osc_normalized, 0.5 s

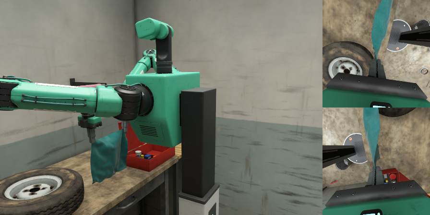R 358 -60 294, 0 9 -100, 100 1 0, 2. L 360 172 297, 1 -9 -100, -100 -1 0, 2. Base. Camera -548 971 656, 53 -83 -17, -84 -54 -2

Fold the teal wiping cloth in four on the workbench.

[0.000, 0.000, 0.000, 0.000, 0.000, 0.000, 1.00, 0.000, 0.000, 0.000, 0.000, 0.000, 0.000, 0.96, 0.000, 0.000, 0.000]
